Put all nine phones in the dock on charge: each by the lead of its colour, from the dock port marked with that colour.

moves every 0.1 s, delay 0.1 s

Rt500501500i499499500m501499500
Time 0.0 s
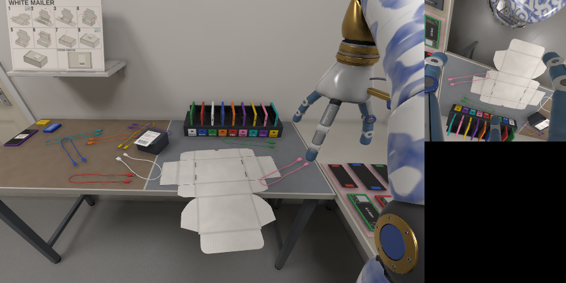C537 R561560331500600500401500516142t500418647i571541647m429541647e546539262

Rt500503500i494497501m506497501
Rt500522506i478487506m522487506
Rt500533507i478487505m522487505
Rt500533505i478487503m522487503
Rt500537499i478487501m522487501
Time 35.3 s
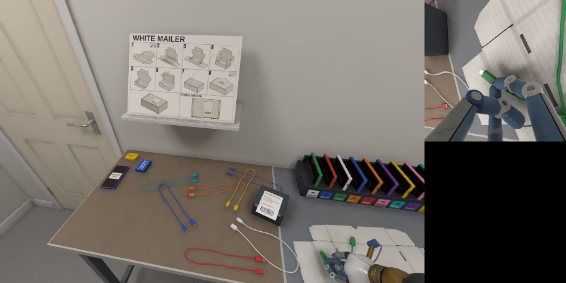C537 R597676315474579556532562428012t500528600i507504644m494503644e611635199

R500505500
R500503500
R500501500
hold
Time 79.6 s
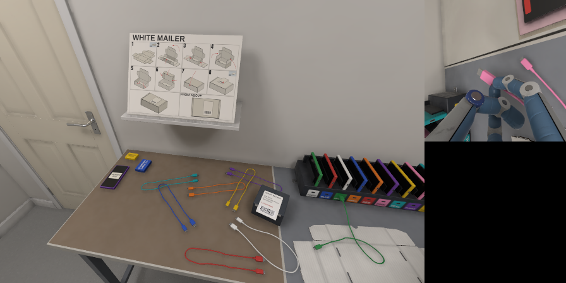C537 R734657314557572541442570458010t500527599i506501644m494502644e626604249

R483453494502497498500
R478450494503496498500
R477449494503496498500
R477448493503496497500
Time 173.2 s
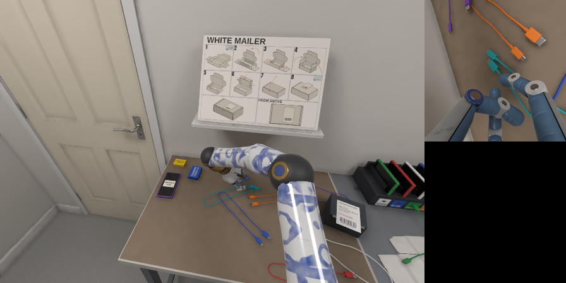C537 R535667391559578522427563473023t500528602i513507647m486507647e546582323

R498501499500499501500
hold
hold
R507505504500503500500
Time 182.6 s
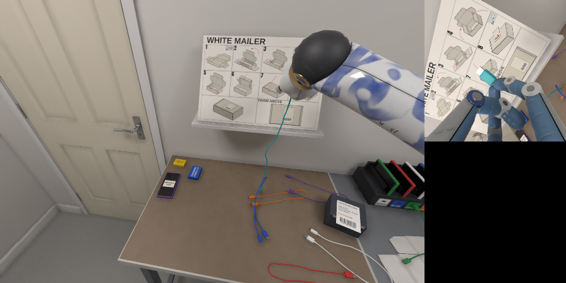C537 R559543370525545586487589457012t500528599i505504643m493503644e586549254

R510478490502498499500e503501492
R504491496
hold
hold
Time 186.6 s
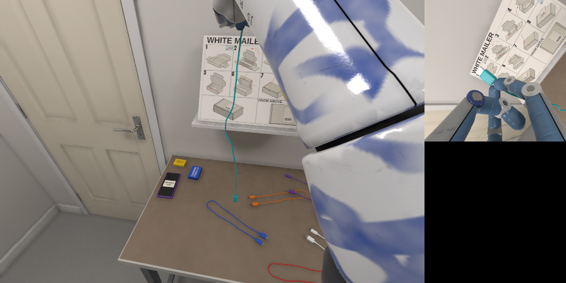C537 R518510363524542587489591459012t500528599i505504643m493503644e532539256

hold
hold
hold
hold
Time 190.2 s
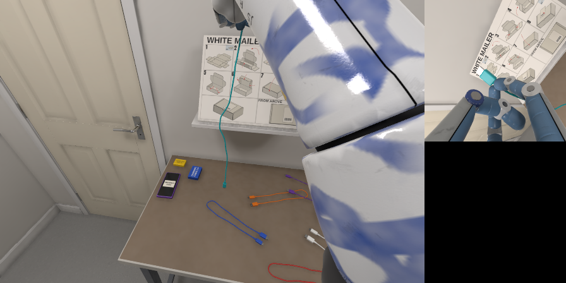C537 R518510363524542587489591459012t500528599i505504643m493503644e532539256

hold
hold
hold
B498497500
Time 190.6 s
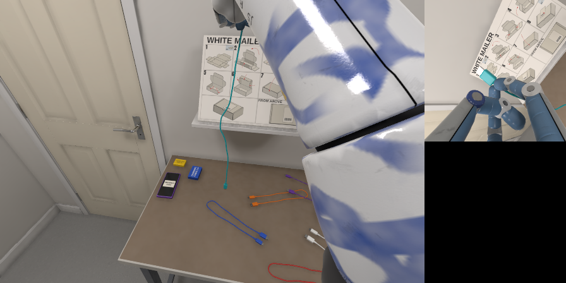C537 R518510363524542587489591459012t500528599i505504643m493503644e532539256

B495493500
B492488500
B490483500
B488479500
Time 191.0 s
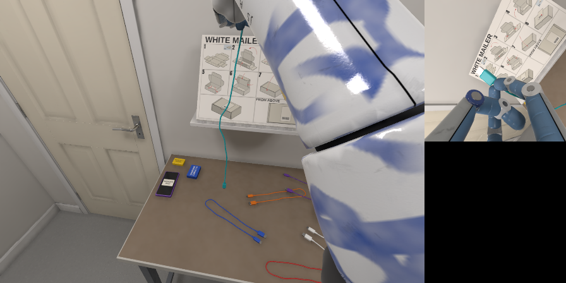C537 R518510363524542587489591459012t500528599i505504643m493503644e533539255

B485475500
B482471500
B480467500
R501500500 B478464500
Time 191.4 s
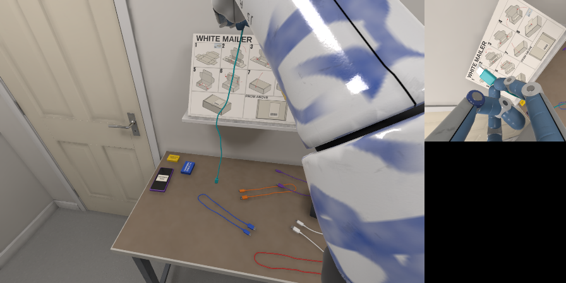C537 R518510363524542587489591459012t500528599i505504643m493503644e534539254

B477462500
B475459500
B474457500
B473456500
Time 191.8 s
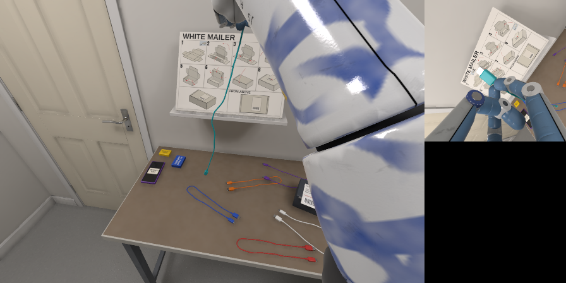C537 R518510363524542587489591459012t500528599i505504643m493503644e534539254

B472455500
B472455500
B472454500
B473455500
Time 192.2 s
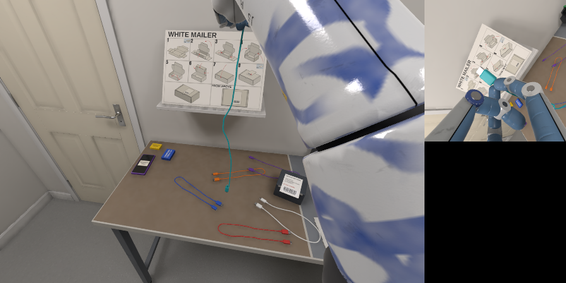C537 R518510363524542587489591459012t500528599i505504643m493503644e534539254

B474456500
B475458500
B475459500
B476461500
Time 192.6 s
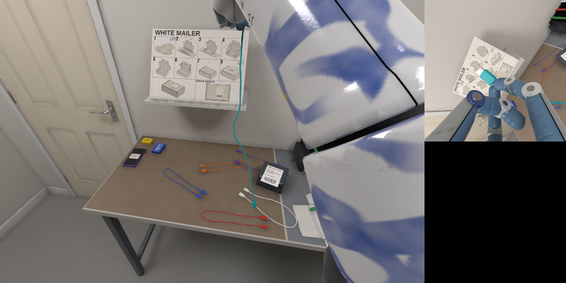C537 R518510363524542587489591459012t500528599i505504643m493503644e534538254

B478464500
B480468500
B483472500
B485475500
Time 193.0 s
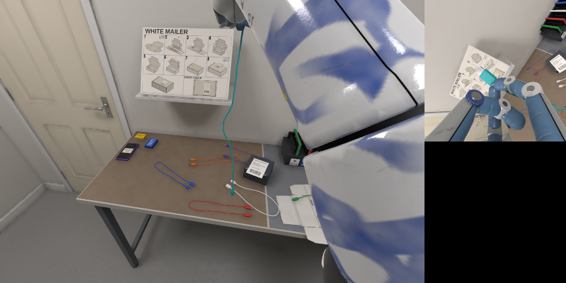C537 R518510363524542587489591459012t500528599i505504643m493503644e533539255

B487479501
B490484500
B493488500
B496493500
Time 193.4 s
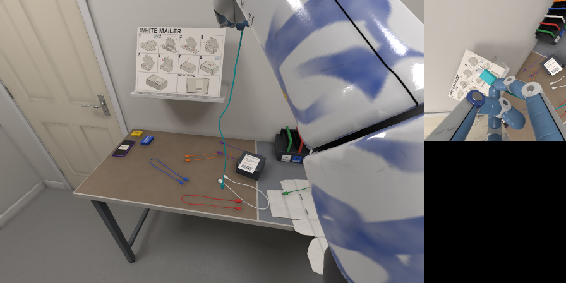C537 R518510363524542587489591459012t500528599i505504643m493503644e533539256

B498497500
B500496500
B500489500
B499481500
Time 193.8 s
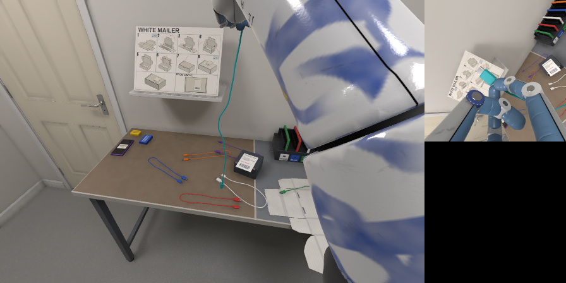C537 R518510363524542587489591459012t500528599i505504643m493503644e534538255

B498474500
B499468500
B499462500
B498457499
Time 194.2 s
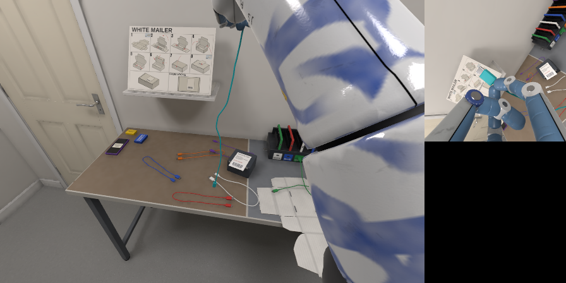C537 R518510363524542587489591459012t500528599i505504643m493503644e535538255

B498453499
B498448500
B498445500
B497443499
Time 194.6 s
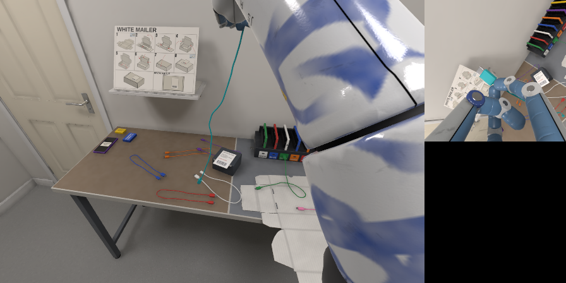C537 R518510363524542587489591459012t500528599i505504643m493503644e532538256

B497442499
B498442500
B498441500
B498444500
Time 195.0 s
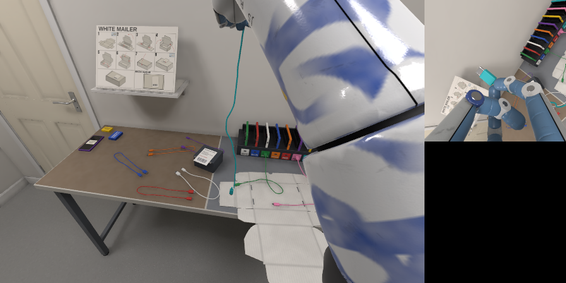C537 R518510363524542587489591459012t500528599i505504643m493503644e535539255

B497446500
B498449500
B498453499
B498459499
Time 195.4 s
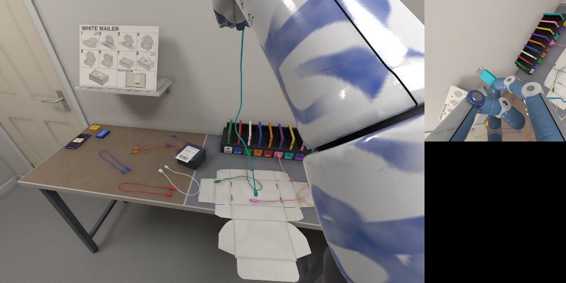C537 R518510363524542587489591459012t500528599i505504643m493503644e534539255

B498464500
B499471500
B499477500
B500484500
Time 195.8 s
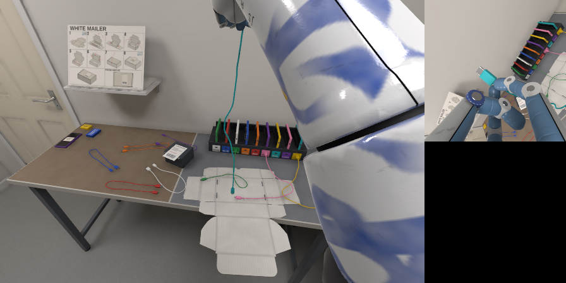C537 R518510363524542587489591459012t500528599i505504643m493503644e533539256

B500492500
B503494500
B510488500
B521476500
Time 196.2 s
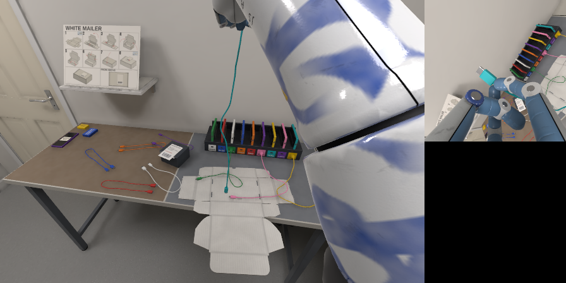C537 R518510363524542588489591459012t500528599i505504643m493503644e534538257

B529466500
B533462500
B531464500
B525471500
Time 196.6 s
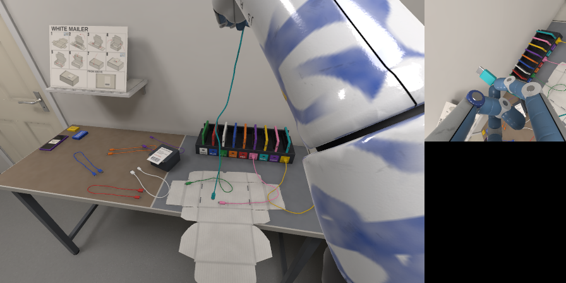C537 R518510363524542587489591459012t500528599i505504643m493503644e534539257

B515483500
hold
hold
hold
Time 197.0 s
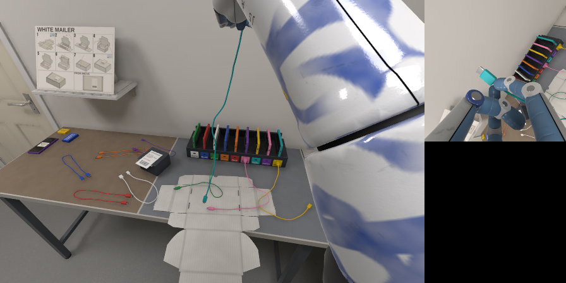C537 R518510363524542587489591459012t500528599i505504643m493503644e532538256

hold
hold
hold
hold
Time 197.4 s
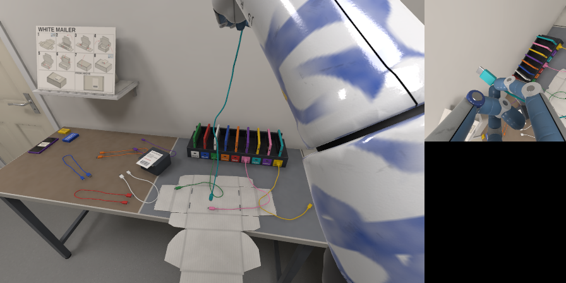C537 R518510363524542587489591459012t500528599i505504643m493503644e532539256

hold
hold
hold
hold
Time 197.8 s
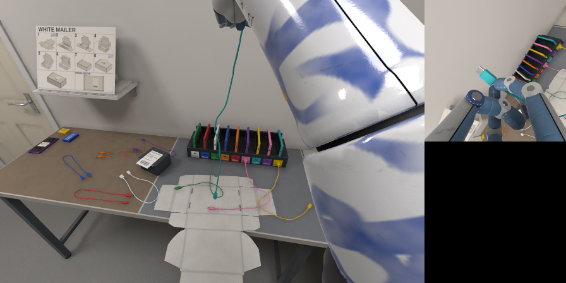C537 R518510363524542587489591459012t500528599i505504643m493503644e532539256

hold
hold
hold
hold
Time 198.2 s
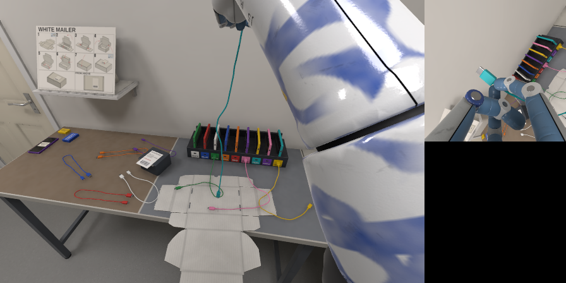C537 R518510363524542587489591459012t500528599i505504643m493503644e532539256

hold
hold
hold
hold
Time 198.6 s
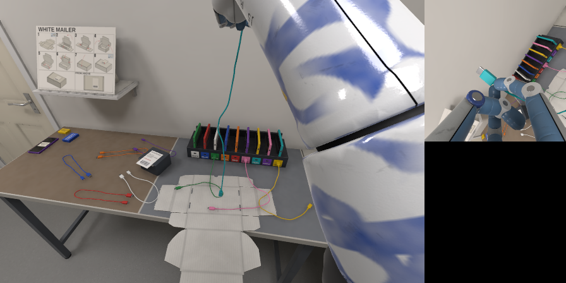C537 R518510363524542587489591459012t500528599i505504643m493503644e532539256

hold
hold
hold
hold
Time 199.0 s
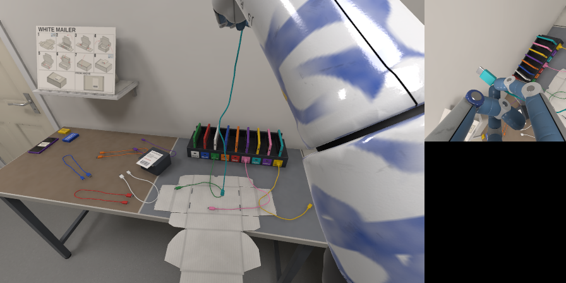C537 R518510363524542587489591459012t500528599i505504643m493503644e532539256

hold
hold
hold
hold
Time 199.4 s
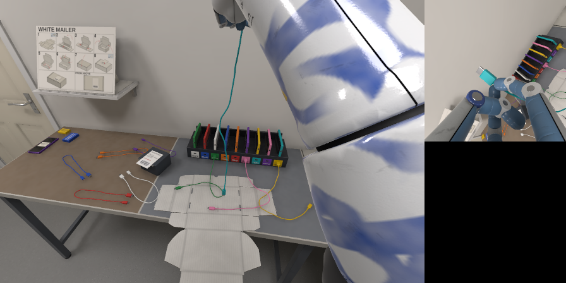C537 R518510363524542587489591459012t500528599i505504643m493503644e532539256

hold
hold
hold
hold
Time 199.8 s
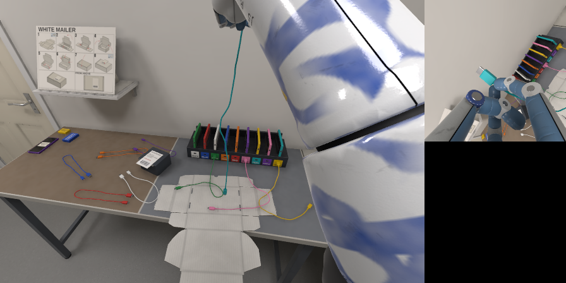C537 R518510363524542587489591459012t500528599i505504643m493503644e532539256

hold
hold
R501499500
R507497500
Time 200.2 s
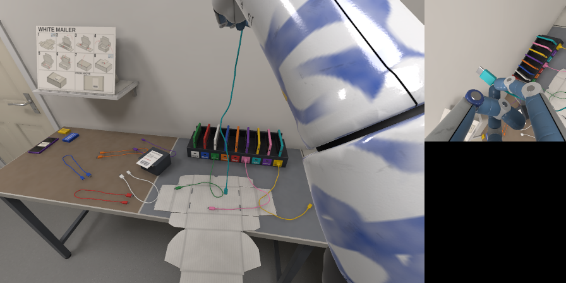C537 R518510363524542587489591459012t500528599i505504643m493503644e532539256

R520492499500499500500
R536488499
R542488501500499500500
R535492503500499500500e523499504
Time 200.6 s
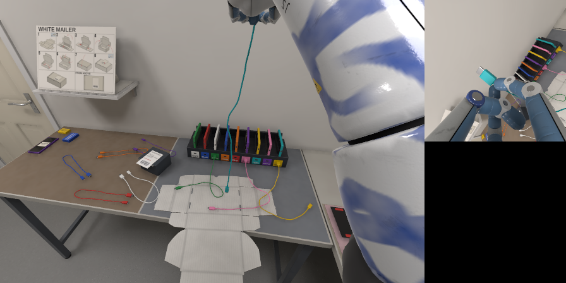C537 R528506363523542588489591459012t500528599i505504643m493503644e539538257

R530495504500499500500e529501509
R537497508500499500500e539504516
R550499514500499500500e547508523
R560504521e552513528
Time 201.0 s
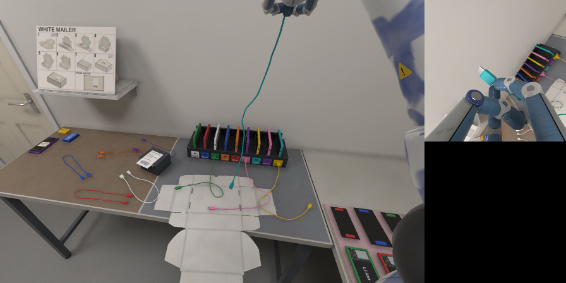C537 R544504365521543588490590459012t500528599i505504643m493503644e556539263

R564512528e552519531
R564520534e550524533
R560528538e545529534
R554535541e541533534
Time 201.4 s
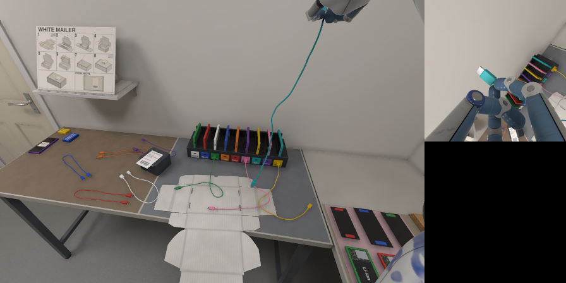C537 R570511378520543588490590458012t500528599i505504643m493503644e577550277

R544538540500502499500e534534532
R536539538e528535530
R527536532501502500500e522532525
R521533526e518528521
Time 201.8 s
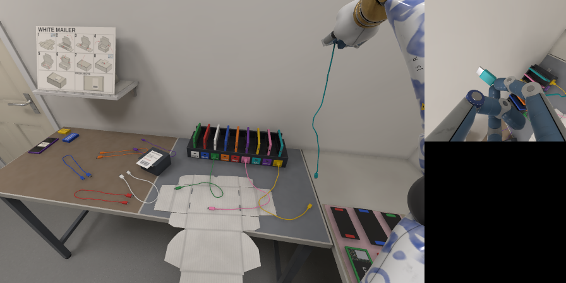C537 R588527395521543588490590458012t500528599i505504643m493503644e589564290

R514526520e512523516
R508517513500501500500e507515511
R503508506e503507505
hold
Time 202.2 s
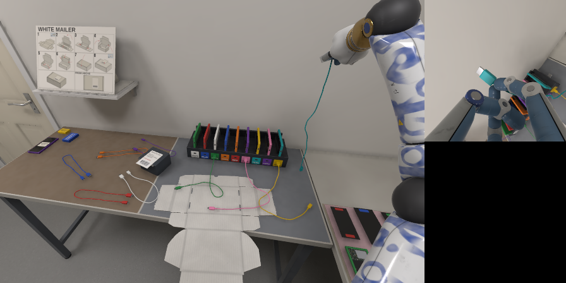C537 R594537402523543588489590459012t500528599i505504643m493503644e592571295

hold
hold
hold
hold
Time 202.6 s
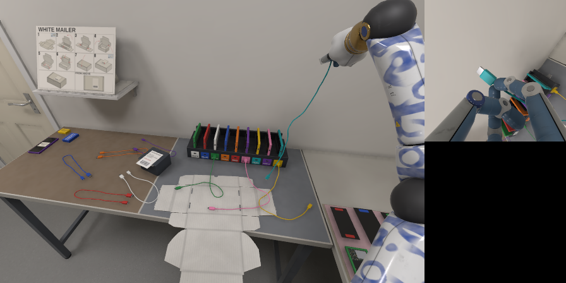C537 R594537403523543588489591459012t500528599i505504643m493503644e593571295

hold
hold
hold
hold
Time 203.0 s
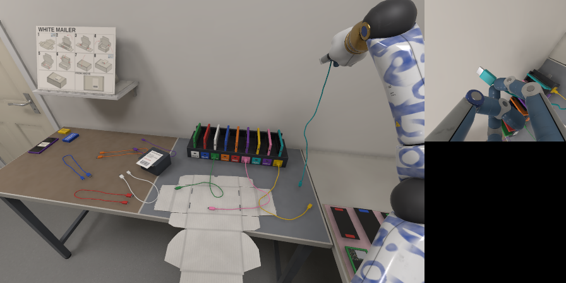C537 R594537403523543588489591459012t500528599i505504643m493503644e593571295

R501504499
R502510498e510504493
R502519497e517506487
R502526495
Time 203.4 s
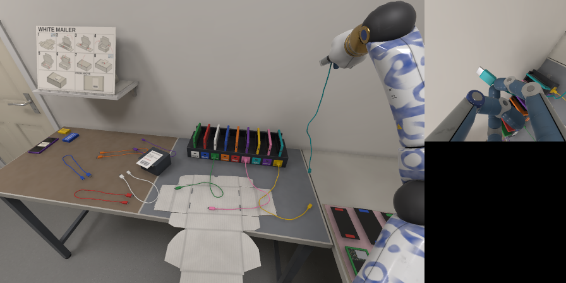C537 R594540402523542588489591459012t500528599i505504643m493503644e597573292

R501530492499500500500
R498529488498500500500
R493524483497499501500
R490518479496499502500
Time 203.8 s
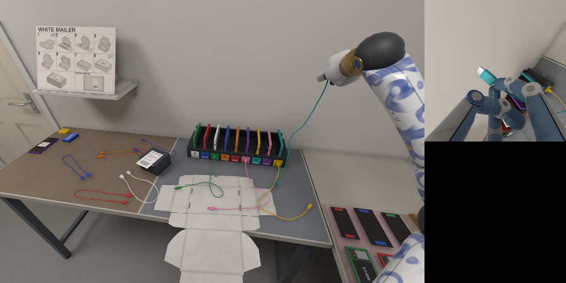C537 R594553398523543587489590458012t500528599i505504643m493503644e606579286

R487515477495500502500
R486513475494500501500
R485513473494500501500
R483515470493500502500e505501490
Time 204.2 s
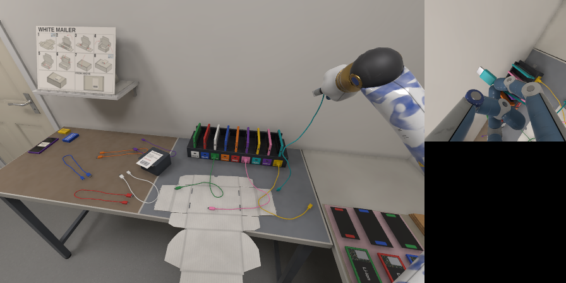C537 R588559387522549584488587453012t500528599i505504643m493503644e609579280

R480517467491499503500
R479518464489499503500e502492484
R478519462488500503500e500486478
R478520461488500503500e498483475
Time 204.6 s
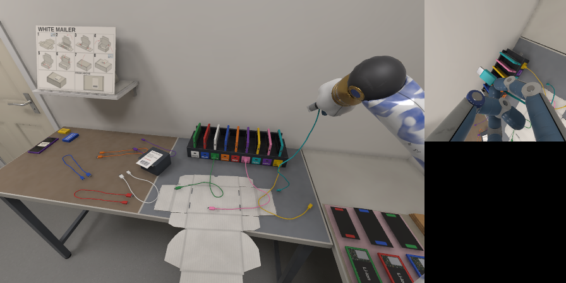C537 R580567372520560578485580442012t500528599i505504643m493503644e611576273

R478523464488500503500e497486477
R479525469488499504500e498492486
R482531479488498503500e501501497
R485538489489498503500
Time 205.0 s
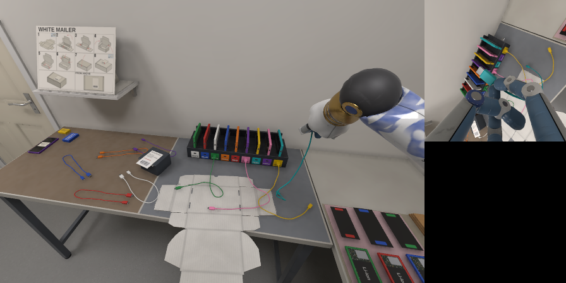C537 R571578358517572567482569430012t500528599i505504643m493503644e611573267

R487546500490498503500
R488550507491497502500
R489552510491496502500e505516518
R490552511491496502500e505518520
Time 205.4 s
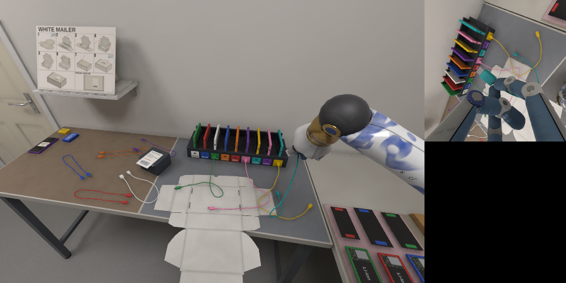C537 R566598358513581557483559421012t500528599i505504643m493503644e613579272

R491550512492497502500e503518520
R491550514492497502500
R492546519493497502500
R494542525495497502500
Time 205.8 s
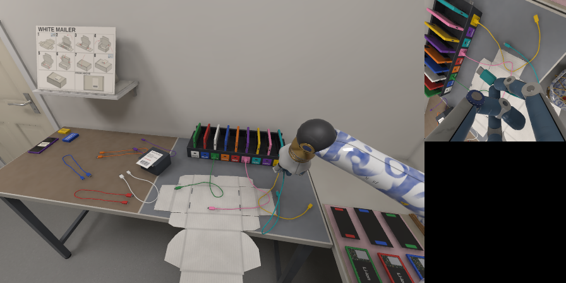C537 R561623365508588546486547413012t500528599i505504643m493503644e613586281

R495536530496497501500e495518528
R496533535497498501500e492519530
R497531538498498501500e489518530
R498530539498498500500e488519529
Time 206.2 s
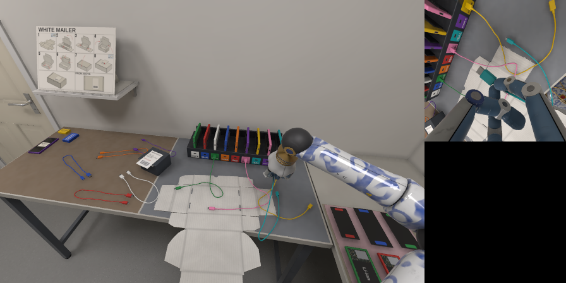C537 R559637377505591541488542410012t500528599i505504643m493503644e610594293

R498530539498498500500
R497530539499498500500
R497530540499498501500
R498529539499498501500
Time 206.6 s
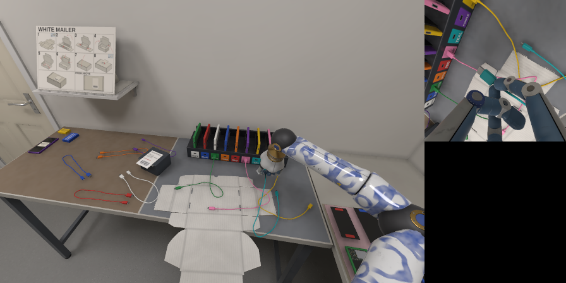C537 R557650393503593538491538408012t500528599i505504643m493503644e602602306

R499527536499498500500
R500524532
R501520528500500500500e483517517
R503516524e485517515
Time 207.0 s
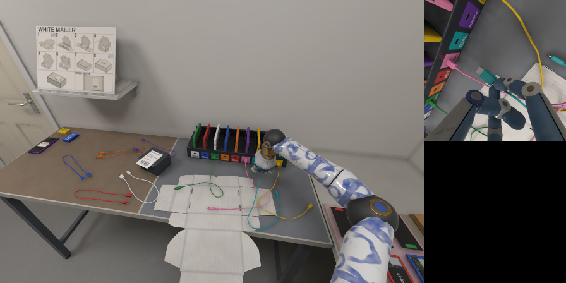C537 R557662407502594535493535407012t500528599i505504643m493503644e594609315

R503513520501500500500e488513511
R503510517e490506507
R502507512e493503504
R502504507e496505503
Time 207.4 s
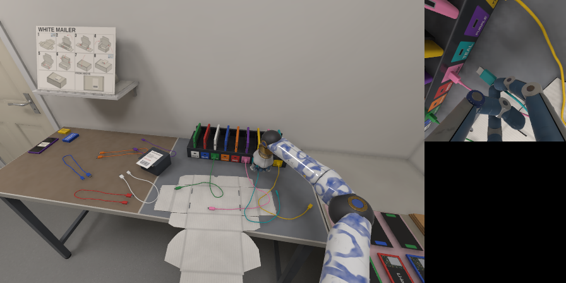C537 R558668416502594535493535407012t500528599i505504643m493503644e589612319

R501501503e498502502
hold
hold
hold
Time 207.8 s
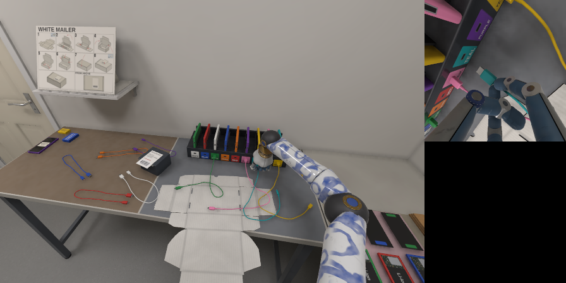C537 R558669417502594535493535407012t500528599i505504643m493503644e588613320

R500500500
hold
hold
hold
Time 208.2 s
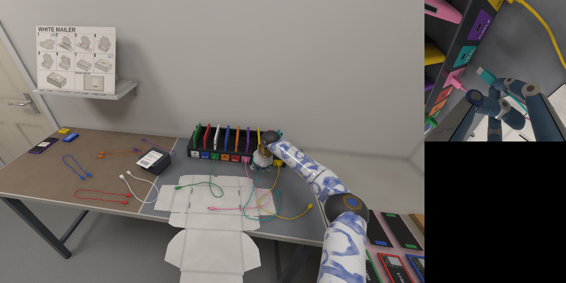C537 R558669417502593536493536407012t500528599i505504643m493503644e588613320

hold
hold
hold
hold
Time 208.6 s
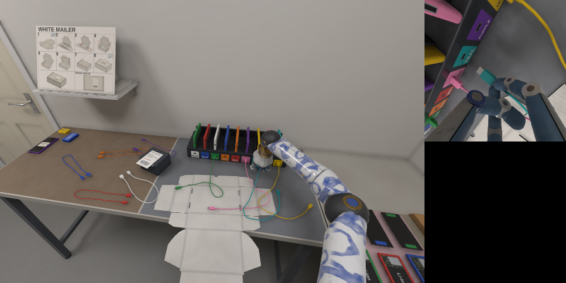C537 R558669417502593536493536407012t500528599i505504643m493503644e588613320

hold
hold
hold
R501500505501500500500
